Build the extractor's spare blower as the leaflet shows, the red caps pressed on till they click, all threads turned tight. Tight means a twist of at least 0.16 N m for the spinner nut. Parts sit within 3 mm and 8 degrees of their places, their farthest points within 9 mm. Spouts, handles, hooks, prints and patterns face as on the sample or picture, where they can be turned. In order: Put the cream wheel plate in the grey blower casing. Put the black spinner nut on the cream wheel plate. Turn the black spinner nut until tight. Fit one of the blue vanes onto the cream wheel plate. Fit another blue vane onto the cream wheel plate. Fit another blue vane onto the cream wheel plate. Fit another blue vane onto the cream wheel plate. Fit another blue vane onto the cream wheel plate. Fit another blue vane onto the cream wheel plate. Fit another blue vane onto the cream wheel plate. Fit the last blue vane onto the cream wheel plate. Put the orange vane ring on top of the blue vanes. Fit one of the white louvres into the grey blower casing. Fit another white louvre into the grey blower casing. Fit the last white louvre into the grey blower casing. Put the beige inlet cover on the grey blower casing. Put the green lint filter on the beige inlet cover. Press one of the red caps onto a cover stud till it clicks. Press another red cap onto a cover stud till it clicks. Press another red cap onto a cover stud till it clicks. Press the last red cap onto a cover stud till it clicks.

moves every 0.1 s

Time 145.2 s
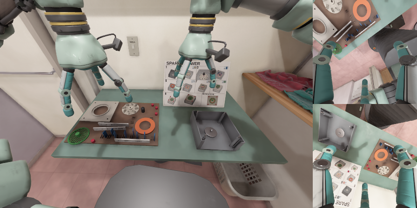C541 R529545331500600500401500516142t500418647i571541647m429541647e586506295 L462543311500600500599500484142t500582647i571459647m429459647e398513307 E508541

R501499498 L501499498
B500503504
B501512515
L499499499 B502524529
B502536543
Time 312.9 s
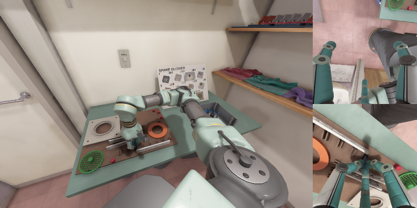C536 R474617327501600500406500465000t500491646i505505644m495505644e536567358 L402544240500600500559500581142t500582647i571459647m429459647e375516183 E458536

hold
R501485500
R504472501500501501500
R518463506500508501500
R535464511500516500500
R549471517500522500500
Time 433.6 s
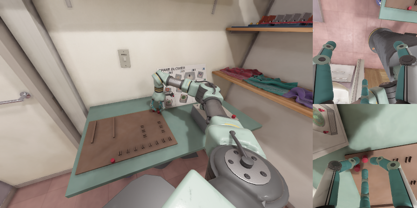C536 R506618398500600500461500408030t500477647i519512646m480512647e562562355 L402544240500600500559500581142t500582647i571459647m429459647e375516183 E458536

R501505499
R501512499
R501516499
R500513499
R500508499
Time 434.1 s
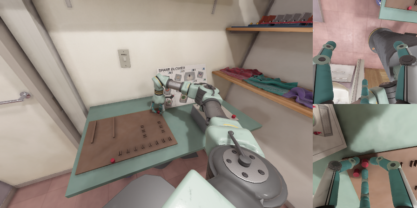C536 R506624398500600500461500408030t500477647i519512646m480512647e562564355 L402544240500600500559500581142t500582647i571459647m429459647e375516183 E458536

hold
hold
hold
Rt500505500i497498501m504498500
Rt500506500m504497500
Rt500506500i496498500m505497500
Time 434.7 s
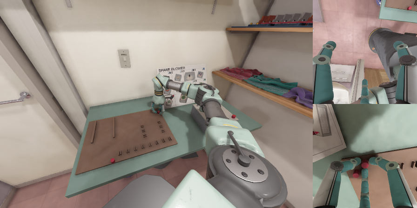C536 R506624398500600500461500408023t500481647i517510647m483510647e562565355 L402544240500600500559500581142t500582647i571459647m429459647e375516183 E458536

Rt500506500i495497500m505497500
Rt500506500i495497500m505497500
Rt500506500i495497500m505497500
Rt500502499i498498499m502499499
Rt500509495i488493493m512493493
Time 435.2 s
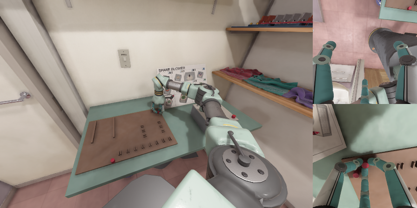C536 R506624398500600500461500408015t500486648i514508648m486508647e562565355 L402544240500600500559500581142t500582647i571459647m429459647e375516183 E458536

Rt500517489i478487484m522488484
Rt500523486i472484479m527484479
Rt500521487i473484480m526485480
Ri474484481m525485482
hold
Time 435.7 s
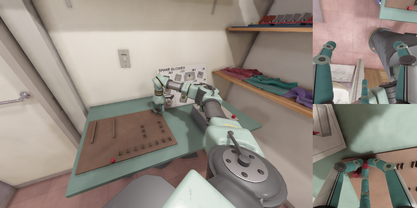C536 R506624398500600500461500408011t500487646i512508646m489508646e562565355 L402544240500600500559500581142t500582647i571459647m429459647e375516183 E458536

Ri475484481m524484482
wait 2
R501484499
R504471499
R518460500
R535460499
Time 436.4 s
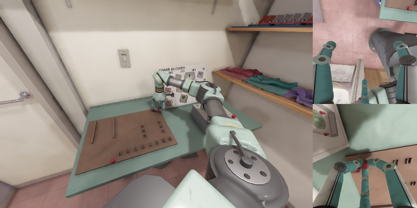C536 R508617399500600500461500408011t500487646i512508646m489507646e564561354 L402544240500600500559500581142t500582647i571459647m429459647e375516183 E458536

R551466500
R559474500
R563480500
R563482500
R563483500
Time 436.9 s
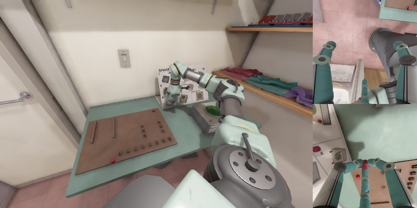C536 R531606399500600500461500408011t500487646i512508646m489507646e581555347 L402544240500600500559500581142t500582647i571459647m429459647e375516183 E458536

R563483500
R563483500
R563483500
R563482500
R563482500
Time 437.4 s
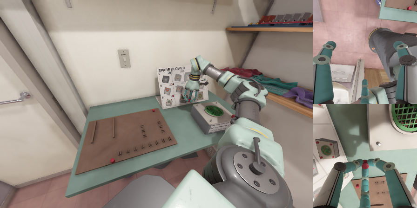C536 R562598399499600500461500408011t500487646i512508646m489507646e595553338 L401544240500600500559500581142t500582647i571459647m429459647e375516183 E458536

R563483500i475483481m524483482
R563483499500500499500
R563483499
R563484500
R562490500
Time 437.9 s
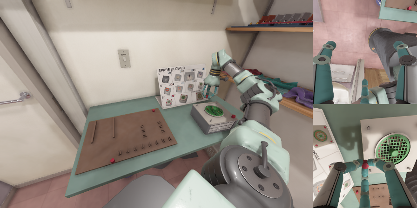C536 R591591400499600500461500408011t500487646i512508646m488507646e601553333 L401544240500600500559500581142t500582647i571459647m429459647e375516183 E458536

R559498499
R543510499
R525518499
R510516499
hold
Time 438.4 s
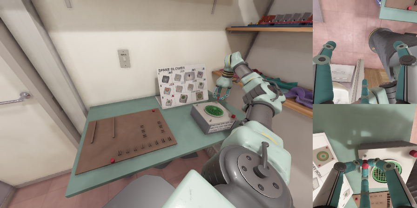C536 R608596400500600500461500408011t500487646i512508646m488507646e602553331 L401544240500600500559500581142t500582647i571459647m429459647e374516183 E458536

hold
hold
hold
hold
hold
R500503499
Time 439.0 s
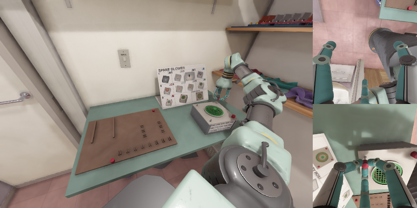C536 R608596400500600500461500408011t500487646i512508646m488507646e603553331 L401544240500600500559500581142t500582647i571459647m429459647e374516183 E458536

R500509499
R500513499
R500513498
R500508498
hold
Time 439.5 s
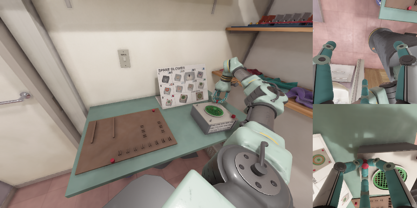C536 R608602400500600500461500408011t500487646i512508646m488507646e604554330 L401544240500600500559500581142t500582647i571459647m429459647e374516183 E458536

hold
hold
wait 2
R500502499
R500506499
R500509499
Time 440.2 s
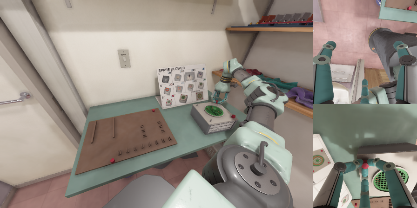C536 R608603400500600500461500408011t500487646i512508646m488507646e604554330 L401544240500600500559500581142t500582647i571459647m429459647e374516183 E458536

R500509498t500521487i476482480m523483482
R500510498
R500512499
R500512500i475486482m525486482
R500512500
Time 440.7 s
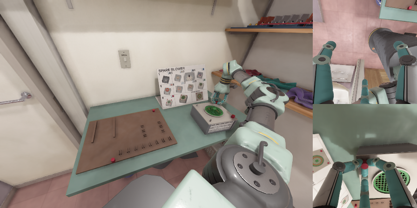C536 R609604401500600502461502408010t500486645i512507645m490506644e605555331 L401545240500600500559500581142t500582647i571459647m429459647e375516184 E458536

hold
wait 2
R500505499t500511495i486492493m513492493
R500500500t500500501i499500500m501500500
R500499500t500499500i501501500m499501500
R500498499t500498500i502501500m498501500
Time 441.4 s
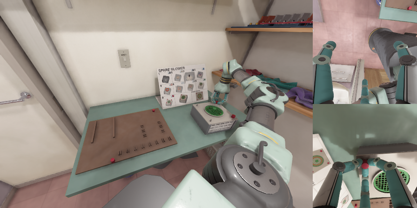C536 R608604400500600501461501408014t500485646i514508646m489508645e604554330 L401544240500600500559500581142t500582647i571459647m429459647e375516183 E458536

R499486499t500496499i502501499m497501499
R495473498t500494500i504502500m494502500
R479469499500499500500t500494500i505502500m493503501
R460475499500498500500t500496501i504502501
R445488500500497500500
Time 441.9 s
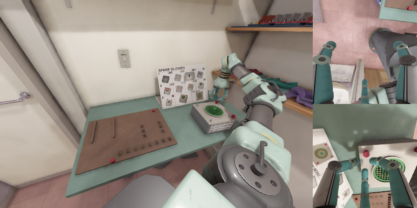C536 R604596400500600500462500408026t500479646i518510646m483510645e602553331 L401544240500600499559500581142t500582647i571459647m429459647e374516183 E458536

R440498500t500499501
R438506500500497500500m499500501
R439508500500497501500
R439509499500497501500
R439508499500497501500
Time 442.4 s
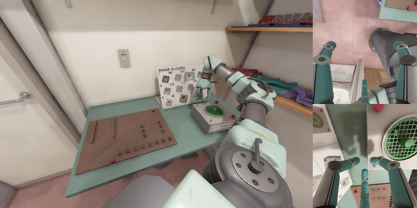C536 R575598401500600500466500406030t500477647i520511646m480511647e598554336 L401544240500600499559500581142t500582647i571459647m429459647e375516183 E458536

R438508500e476498518 Le500500502
R438509500500497500500
R439508500
R439509499500497500500
R439509500500497501500
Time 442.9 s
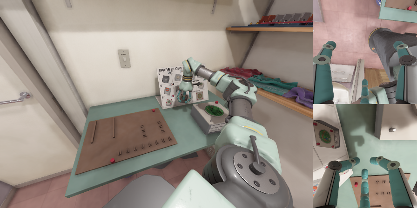C536 R547602402501600500470500405029t500477647i520511646m480511647e586553344 L401544240500600500559500581142t500582647i571459647m429459647e375516183 E458536

R439509500500497501500
R439509500500498501500
R439508500500498500500
R439509499500497500500
R439510499501497500500
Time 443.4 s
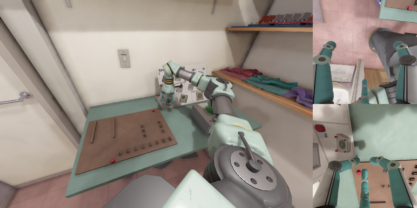C536 R522607403500600499473500404029t500477647i520511646m480511647e568555353 L402544240500600500559500581142t500582647i571459647m429459647e375516183 E458536

R441514499501497501500
R446519500
R460523500500498500500
R475523499
R489515499
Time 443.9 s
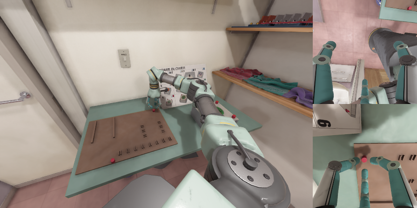C536 R498616403501600500477500403029t500477647i520511646m480511647e551560357 L402544240500600500559500581142t500582647i571459647m429459647e375516183 E458536

R497507498
hold
hold
R501498499
hold
hold
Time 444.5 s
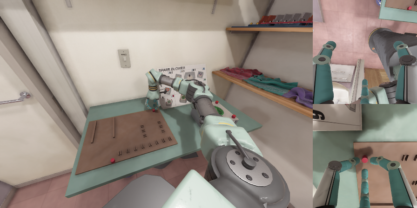C536 R497618403500600500477500403029t500477647i520511646m480511647e551561357 L402544240500600500559500581142t500582647i571459647m429459647e375516183 E458536

R501506499
R501513499
R501516499
R500513499
R500507499
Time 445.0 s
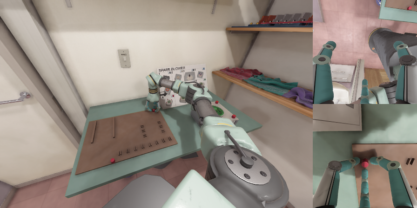C536 R497623403500600500477500403029t500477647i520511646m480511647e550564357 L402544240500600500559500581142t500582647i571459647m429459647e375516183 E458536

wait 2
R501498499
hold
Rt500504500i497498500m504498500
Rt500505500i496498500m505498500
Rt500505500m505498500
